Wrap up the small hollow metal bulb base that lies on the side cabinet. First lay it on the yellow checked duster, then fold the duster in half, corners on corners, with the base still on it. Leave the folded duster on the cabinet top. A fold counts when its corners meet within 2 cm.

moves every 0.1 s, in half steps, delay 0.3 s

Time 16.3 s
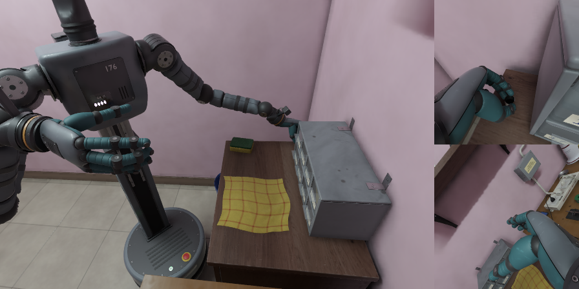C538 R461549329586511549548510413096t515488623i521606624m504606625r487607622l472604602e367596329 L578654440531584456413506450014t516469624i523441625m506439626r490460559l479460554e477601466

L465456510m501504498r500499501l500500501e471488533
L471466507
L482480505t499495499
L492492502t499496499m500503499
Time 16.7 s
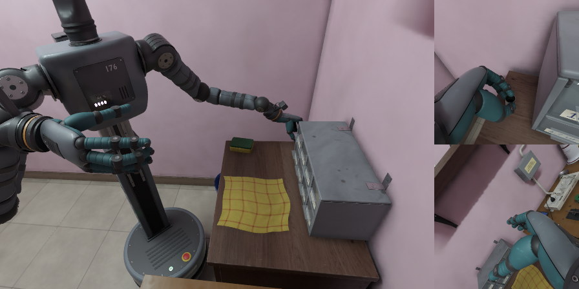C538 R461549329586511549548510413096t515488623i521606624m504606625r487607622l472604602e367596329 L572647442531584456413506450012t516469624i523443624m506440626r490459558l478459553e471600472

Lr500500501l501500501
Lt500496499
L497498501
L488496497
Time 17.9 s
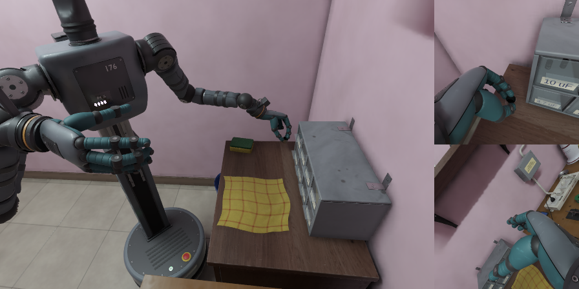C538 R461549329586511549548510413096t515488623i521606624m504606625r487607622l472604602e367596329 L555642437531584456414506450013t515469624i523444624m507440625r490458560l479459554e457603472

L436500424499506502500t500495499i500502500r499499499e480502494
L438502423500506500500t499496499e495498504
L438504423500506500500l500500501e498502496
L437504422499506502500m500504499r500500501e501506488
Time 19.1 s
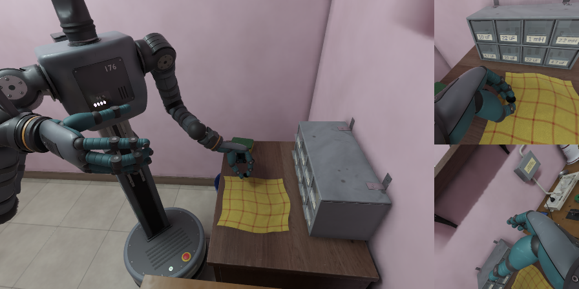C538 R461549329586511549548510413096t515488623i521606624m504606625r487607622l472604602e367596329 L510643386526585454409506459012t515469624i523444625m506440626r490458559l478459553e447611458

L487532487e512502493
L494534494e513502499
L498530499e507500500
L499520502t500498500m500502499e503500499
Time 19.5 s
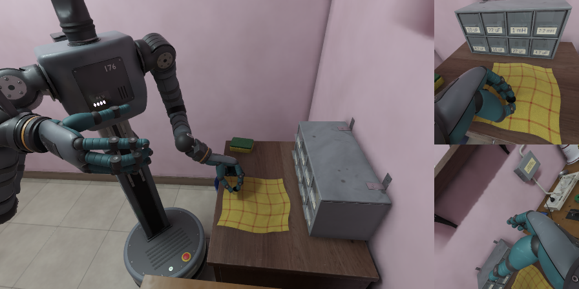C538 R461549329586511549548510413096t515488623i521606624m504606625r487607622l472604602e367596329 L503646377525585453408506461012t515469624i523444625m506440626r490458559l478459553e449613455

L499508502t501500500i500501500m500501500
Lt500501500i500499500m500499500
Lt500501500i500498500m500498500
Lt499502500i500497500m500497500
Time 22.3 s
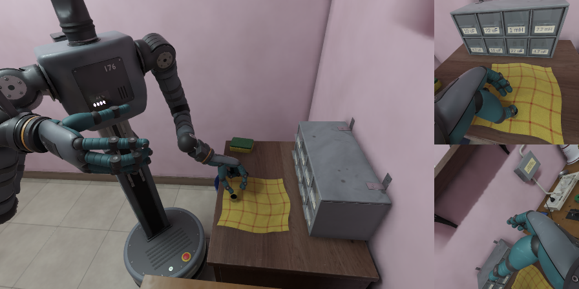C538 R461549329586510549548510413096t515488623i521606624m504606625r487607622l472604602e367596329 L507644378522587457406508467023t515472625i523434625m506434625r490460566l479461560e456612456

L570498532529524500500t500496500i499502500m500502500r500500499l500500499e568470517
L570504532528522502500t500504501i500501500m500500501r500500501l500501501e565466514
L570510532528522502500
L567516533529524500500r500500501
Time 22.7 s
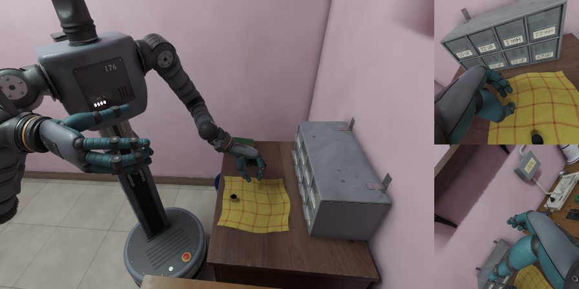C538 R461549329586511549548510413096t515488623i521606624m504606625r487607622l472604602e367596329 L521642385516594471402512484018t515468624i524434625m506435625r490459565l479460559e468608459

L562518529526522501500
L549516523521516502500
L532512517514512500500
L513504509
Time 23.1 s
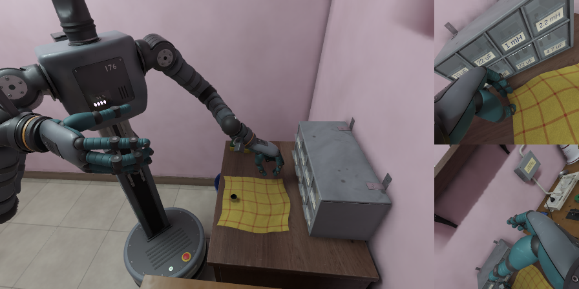C538 R461549329586511549548510413096t515488623i521606624m504606625r487607622l472604602e367596329 L538646393511599492401511506021t515471624i524435625m506435626r490460566l478461560e484599462

L502500504
L497498501501500498500
hold
hold
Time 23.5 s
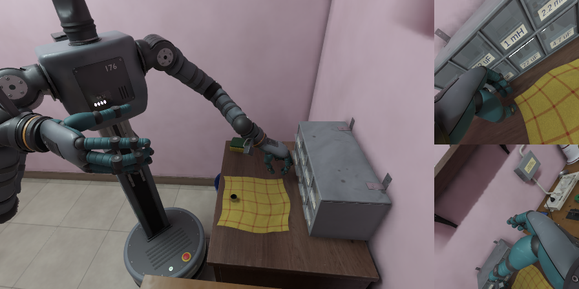C538 R461549329586511549548510413096t515488623i521606624m504606625r487607622l472604602e367596329 L543647396510599498401511512021t515471624i524435625m506435626r490460566l478461560e487597462

L497500501
hold
hold
L496500499
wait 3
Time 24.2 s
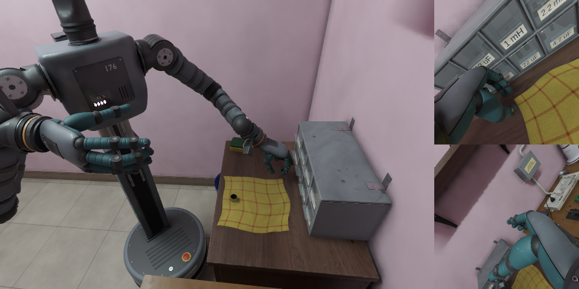C538 R461549329586511549548510413096t515488623i521606624m504606625r487607622l472604602e367596329 L543647396511599499401511512021t515471624i524435625m506435626r490460566l478461560e486597462

L499510497501488510500
L502520494501478517500
L503524492499480516500
L502524494499486512500
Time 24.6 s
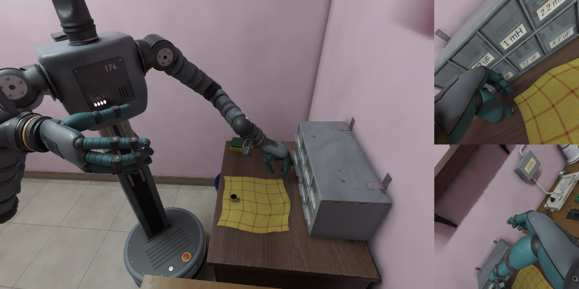C538 R461549329586511549548510413096t515488623i521606624m504606625r487607622l472604602e367596329 L542649395508600499401508509021t515471624i524435625m506435626r490460566l478461560e487598460

L499522497501492506500
L497518501
L497510501
hold
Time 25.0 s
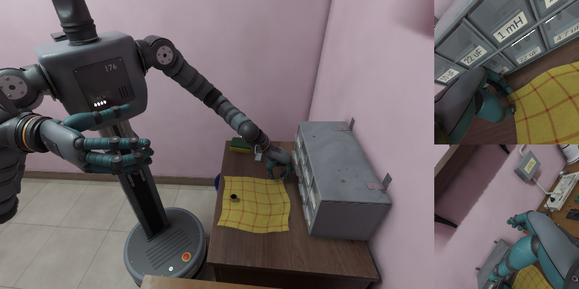C538 R461549329586511549548510413096t515488623i521606624m504606625r487607622l472604602e367596329 L543654394499600499400499498021t515471624i524435625m506435626r490460566l478461560e487601455

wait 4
L500498500
hold
L499498502
hold
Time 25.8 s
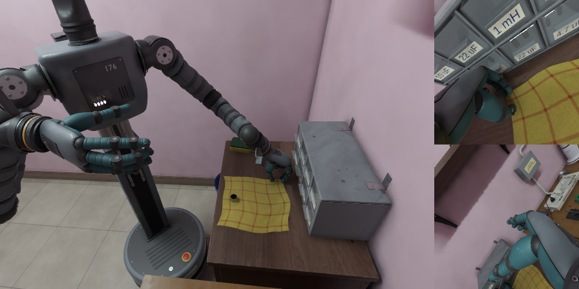C538 R461549329586511549548510413096t515488623i521606624m504606625r487607622l472604602e367596329 L543656394499600500400499497021t515471624i524435625m506435626r490460566l478461560e486602453

hold
Lt500497500i500502500m500503500
Lt500495500i500504500m500506500
Lt500495500
Lt500495500i500504500m500506500
Lt500495500i500504500m500506500
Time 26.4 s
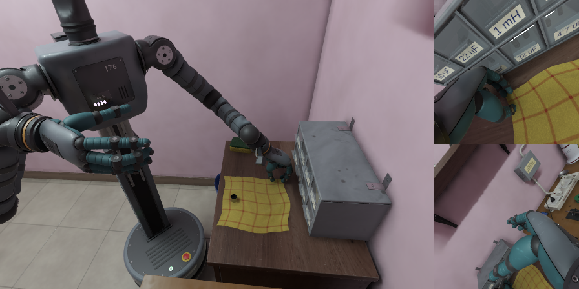C538 R461549329586511549548510413096t515488623i521606624m504606625r487607622l472604602e367596329 L543656394499600500400499497018t515470624i524437625m506437626r490460566l478461560e486602453

Lt500495500i500504500m500506500
Lt499495500i500504500m500506499
Lt499495500i500504500
Lt500495500i500505500m500502500
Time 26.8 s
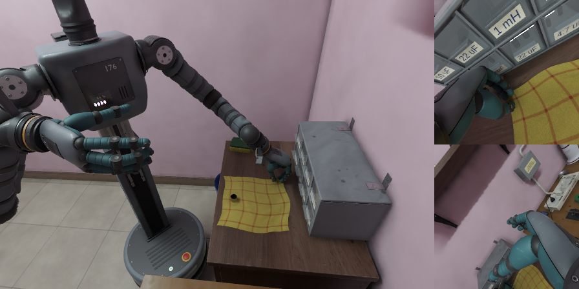C538 R461549329586511549548510413096t515488623i521606624m504606625r487607622l472604602e367596329 L543656394499600500400499497005t516464625i524442625m506445626r490460566l478461560e486602453

Li500505500
Lt500496498i500501499m500502499
Lt501491497i499502499m500505498r500500498l500499498
Lt500494498i499501499m500503498r500500497l501500497
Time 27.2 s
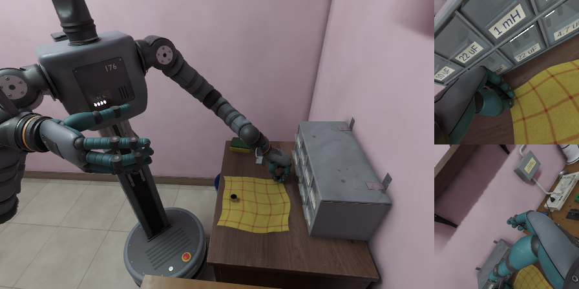C538 R461549329586511549548510413096t515488623i521606624m504606625r487607622l472604602e367596329 L543656394499600500400499497000t515459625i524447625m506449626r490460566l478461560e486602453

Lt500495499r500500498l501500498
Lt500500499i500498500m500499499
Lt500508500i501492500m500492500r500500502l500500502
Lt500513500i501489500m500487500
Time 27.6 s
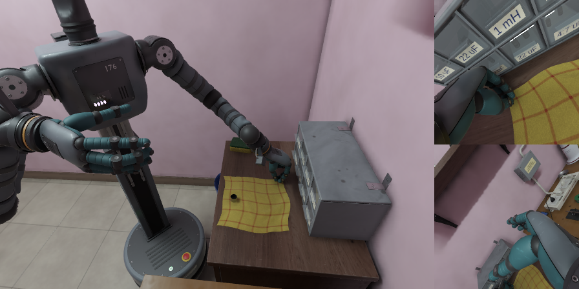C538 R461549329586511549548510413096t515488623i521606624m504606625r487607622l472604602e367596329 L543656394499600500400499497000t515457624i523447625m507449625r490460564l479461557e486602453

Lt500513500i500490500r500500502
Ll500500501
Lt500503500
hold
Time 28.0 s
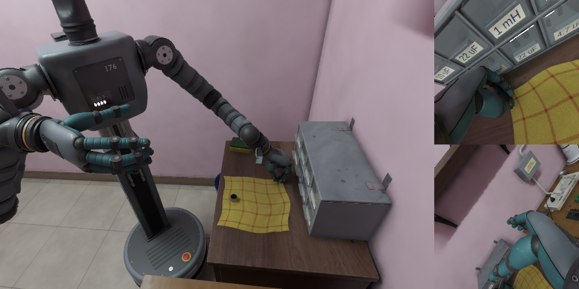C538 R461549329586511549548510413096t515488623i521606624m504606625r487607622l472604602e367596329 L543656394499600500400499497012t515466624i524439625m507439625r490460565l479461559e486602453

hold
L498500499
L497502501
L497502501
hold
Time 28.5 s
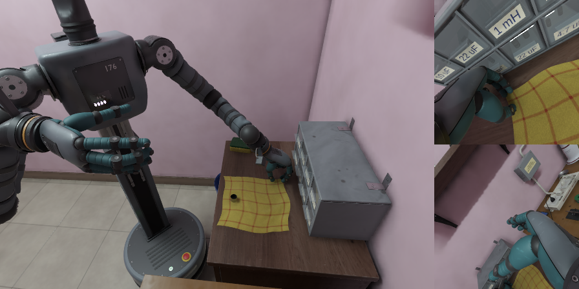C538 R461549329586511549548510413096t515488623i521606624m504606625r487607622l472604602e367596329 L543656394499600500400499497021t515471624i524435625m507435625r490460566l479461560e486602453

hold
L499500502
L499502502t500497500i500501500m500503500
Lt500495500i500504500m500505500
Lt500495500
Lt500495500i500504500m500505500
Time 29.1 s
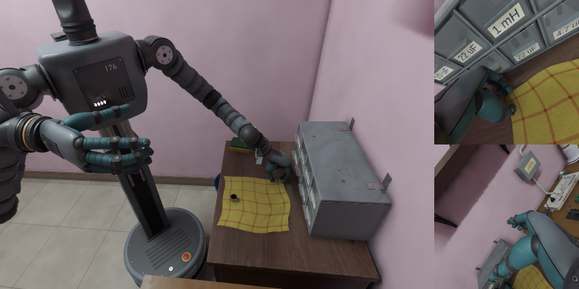C538 R461549329586511549548510413096t515488623i521606624m504606625r487607622l472604602e367596329 L543656394499600500400499497021t515471624i524435625m507436625r490460566l479461560e486602453

Lt500496500i500504500m500505500
Lt500496500i500504500m500505500
Lt500496500i500504500m500505500
Lt499495500i500504500m500505500
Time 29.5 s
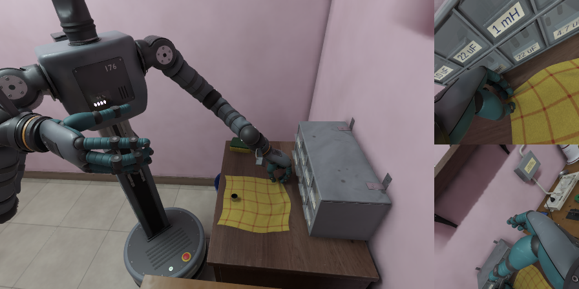C538 R461549329586511549548510413096t515488623i521606624m504606625r487607622l472604602e367596329 L543656394499600500400499497010t515465624i524439625m507442625r490460566l479461560e486602453

Lt499495500i500504500m500505500
Lt499494500i500504500m499505500
Lt500493499i500504500m499506499
Lt500495499i500505500m500502499
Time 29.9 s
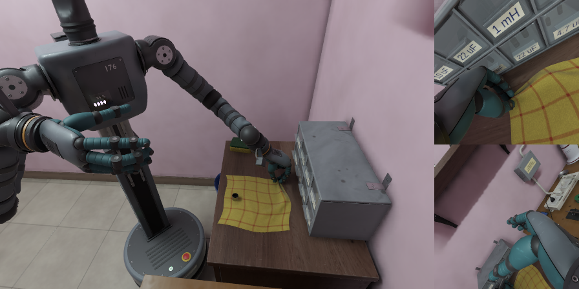C538 R461549329586511549548510413096t515488623i521606624m504606625r487607622l472604602e367596329 L543656394499600500400499497000t515461625i524445625m507448625r490460566l479461560e486602453

Lt500497499i500505500
Lt500495499m500503499
Lt500490497i499503499m499505498
Lt501485495i498504498m499507497r500500497l501499498
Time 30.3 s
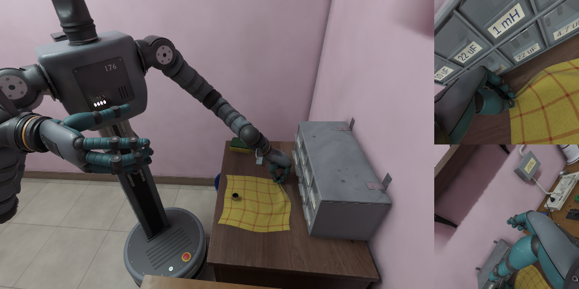C538 R461549329586511549548510413096t515488623i521606624m504606625r487607622l472604602e367596329 L543656394499600500400499497000t515461626i524448626m507448626r490460566l479461560e486602453

Lt501482494i498505498m499509496
Lr500500497l501500497
Lr500500497l500500498
Li498505498r500500497l500500498
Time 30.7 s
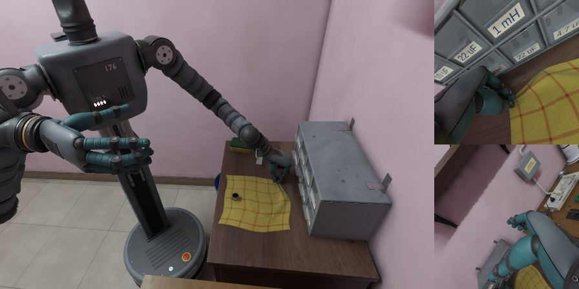C538 R461549329586511549548510413096t515488623i521606624m504606625r487607622l472604602e367596329 L543656394499600500400499497000t515462626i524451625m507450626r490460564l479460558e486602453

Lr500500497l500500498
L496498499r500500497l500499498
L488486499499500497500l500499498
L481468499499502494500r500499498l500499498e503494514
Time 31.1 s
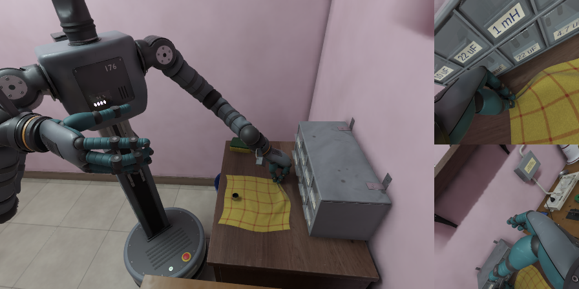C538 R461549329586511549548510413096t515488623i521606624m504606625r487607622l472604602e367596329 L543656394499600500400499497000t515462626i523451625m507450626r490460561l479460556e486602453

L474452499500504493500r500499498l500499498
L464446500501504491500l500499498
L457444500499504487500r499499499
L448448499497504486500
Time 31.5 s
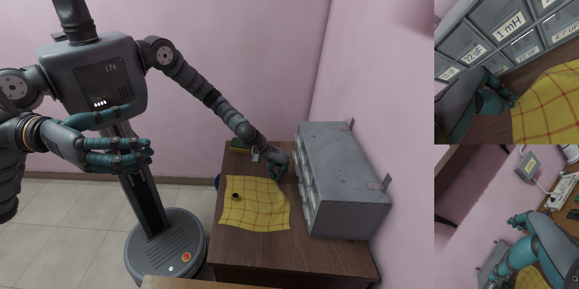C538 R461549329586511549548510413096t515488623i521606624m504606625r487607622l472604602e367596329 L540650393502600500400502499000t515462626i523451625m507450626r490459558l478459552e486601456

L437454501499506483500r500499499
L427462502501508481500r500498499
L423476507499508480500
L425494512501508481500e470502523
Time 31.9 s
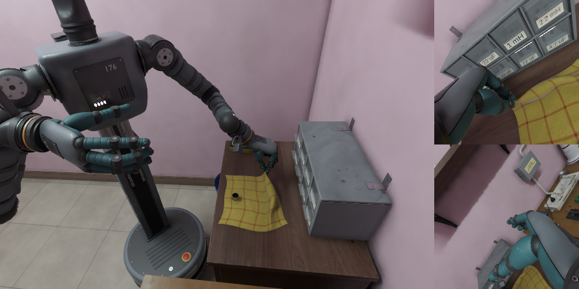C538 R461549329586511549548510413096t515488623i521606624m504606625r487607622l472604602e367596329 L531640393512599498401512501000t515462626i523451625m507450626r490458557l478458551e484600460

L432514515499506483500e469500525
L442530519500504486500e466500526
L448540521501506488500
L454542522499506487500
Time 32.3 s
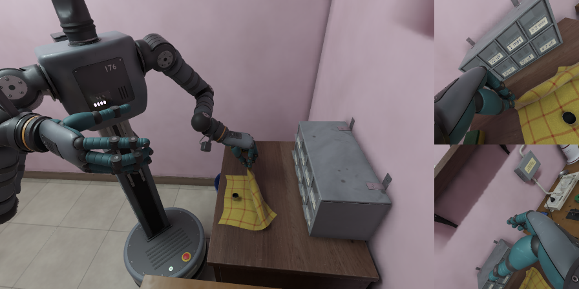C538 R461549329586511549548510413096t515488623i521606624m504606625r487607622l472604602e367596329 L513637395528596497404528507000t515462626i523451625m507450626r490457556l478458551e476601467

L463534519499504490500
L475522512499502494500
L487512506
hold
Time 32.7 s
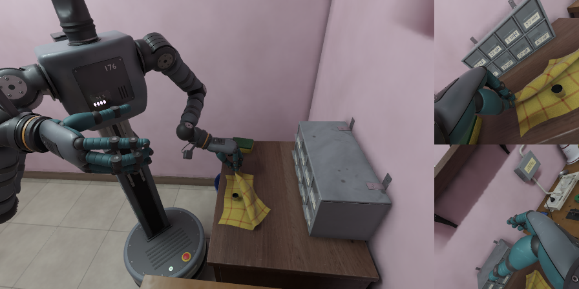C538 R461549329586511549548510413096t515488623i521606624m504606625r487607622l472604602e367596329 L504645400536593496408537511000t515462626i523451625m507450626r490457556l478458551e469600472

hold
hold
hold
L499498502501500498500
L501500503
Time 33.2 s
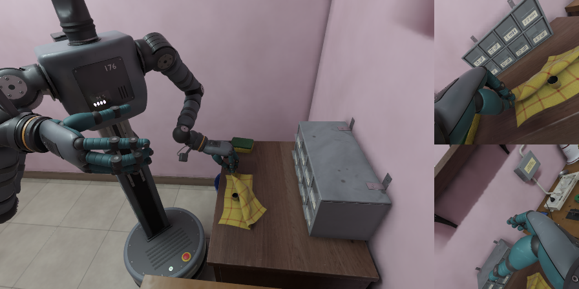C538 R461549329586511549548510413096t515488623i521606624m504606625r487607622l472604602e367596329 L502646400537593495408537511000t515462626i523451625m507450626r490457556l478458551e467600472

hold
hold
hold
L494516506
L491530511
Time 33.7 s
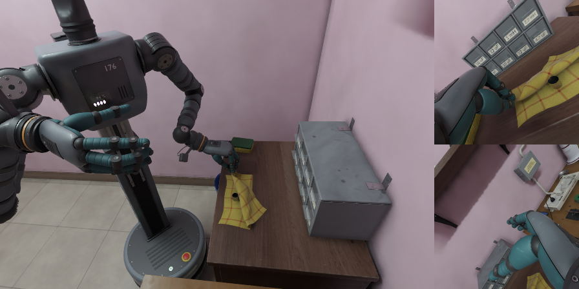C538 R461549329586511549548510413096t515488623i521606624m504606625r487607622l472604602e367596329 L502646400538593495408538511000t515462626i523451625m507450626r490457556l478458551e468600472

L491534511
L493528507
L495516504t501487496i501498500m499503497r500501502l500501501
L499506502t501498498i501493501m500494499r500501504l501503503
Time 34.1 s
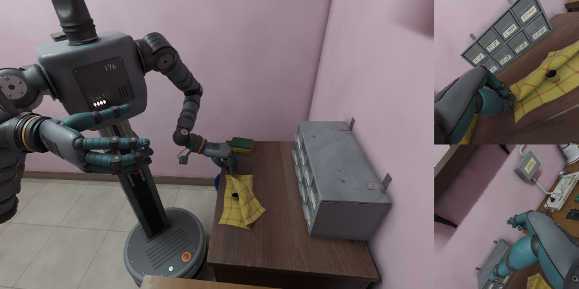C538 R461549329586511549548510413096t515488623i521606624m504606625r487607622l472604602e367596329 L501652402538592496408538511000t515462626i523451625m507450626r490457556l478458551e466601473

L499500502t500506498i501487501m500489499r500504507l501502507
Lt500508499i500486500m500489500r500502507
Li500488500r500501505l500500504
Lt500503500i500496499m500497500r500499503
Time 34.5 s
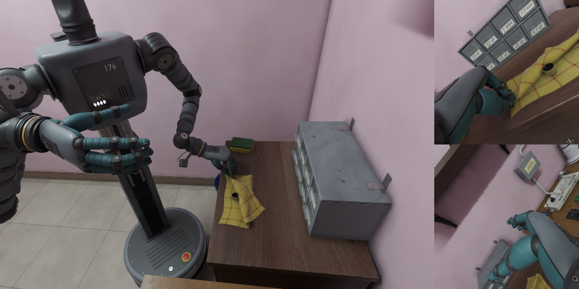C538 R461549329586511549548510413096t515488623i521606624m504606625r487607622l472604602e367596329 L501654402538593495408538511001t515461624i524446627m507444625r490459560l479461555e465601473

Lr500500502l500500501
hold
hold
hold
L493482500
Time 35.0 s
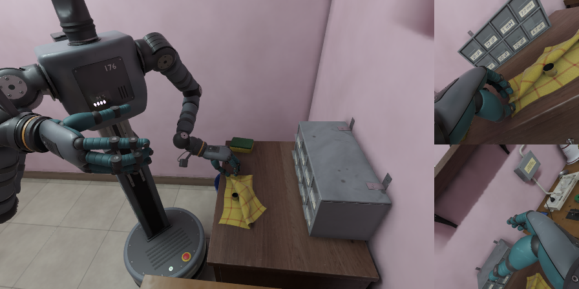C538 R461549329586511549548510413096t515488623i521606624m504606625r487607622l472604602e367596329 L501654402538593496408538511016t515469624i524438625m507437625r490460566l478461559e465601473

L489464498500498500500t500503500i500498500m500498500e504500501
L497456483498490503500
L512458464497480508500
L525470454498472511500
L534482448498468511500
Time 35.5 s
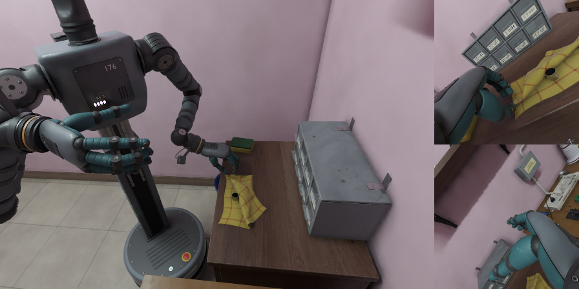C538 R461549329586511549548510413096t515488623i521606624m504606625r487607622l472604602e367596329 L500649402537593496408538510019t515470624i524437625m507436625r490460566l478461559e466601473

L535490447496466509500
L537494445495466511500
L537500445495466511500
L538502443497466512500
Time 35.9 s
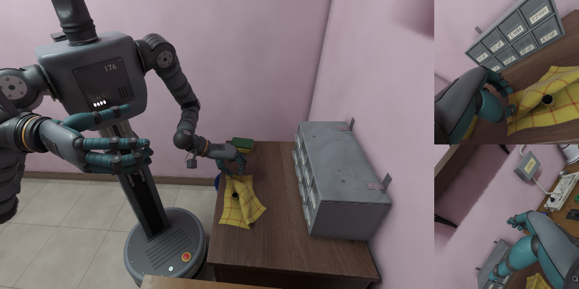C538 R461549329586511549548510413096t515488623i521606624m504606625r487607622l472604602e367596329 L506643391530595501405530488021t515471624i524436625m507435625r490460566l478461559e464610458

L538506443497466512500
L538510443496466509500
L537516445496466509500
L534518448495468511500
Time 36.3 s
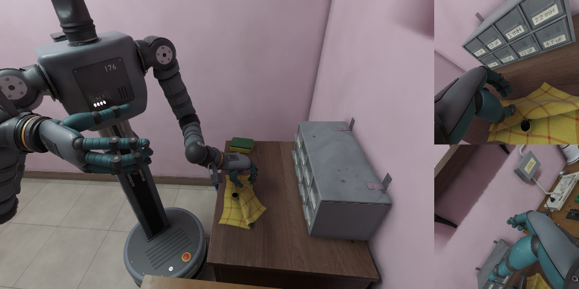C538 R461549329586511549548510413096t515488623i521606624m504606625r487607622l472604602e367596329 L515644377519598506411520460021t515471624i524436625m507435625r490460566l478461559e465615428

L528514458496474509500
L520510473497482505500
L511506488499492502500
L501502498500498500500
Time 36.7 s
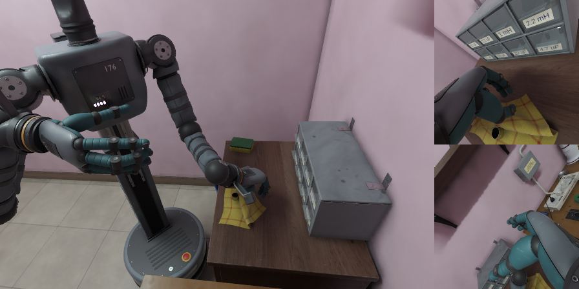C538 R461549328586511549548510413096t515488623i521606624m504606625r487607622l472604602e367596329 L522647365509599507422512439021t515471624i524436625m507435625r490460566l478461559e468609408

hold
hold
L504512505493500507500
L507524507486498514500
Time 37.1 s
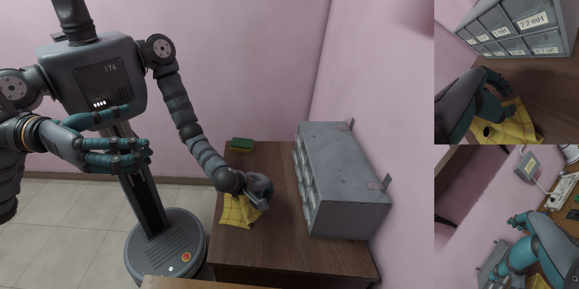C538 R461549329586511549548510413096t515488623i521606624m504606625r487607622l472604602e367596329 L523648363508599507424511436021t515471624i524436625m507435625r490460566l478461559e469607404

L506526506488498514500
L502524504493498507500
L501522503498500503500
L499518502
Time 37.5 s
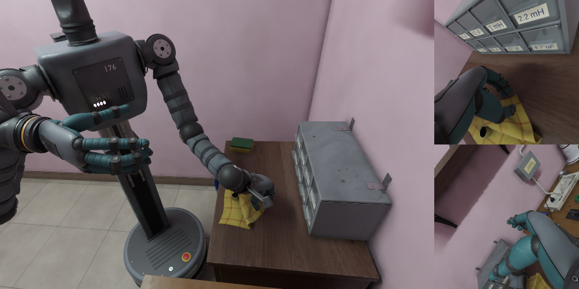C538 R461549329586511549548510413096t515488623i521606624m504606625r487607622l472604602e367596329 L524653364500600500424500435021t515471624i524436625m507435625r490460566l478461559e470607406

L499508502
hold
Lt500497500i500502500m500503500
Lt500495500i500504500m500505500
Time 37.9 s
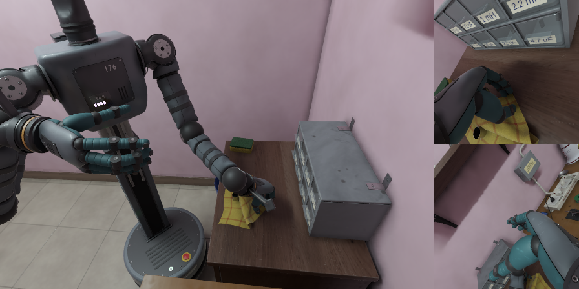C538 R461549329586511549548510413096t515488623i521606624m504606625r487607622l472604602e367596329 L524656364499600499424499435021t515471624i524436625m507435625r490460566l478461559e470607406

Lt500495500i500504500
Lt500496500i500504500m500505500
Lt500496500i500504500m500505500
L499500502t500496500i500505500m500505500
Lt500496500i500505500m500505500
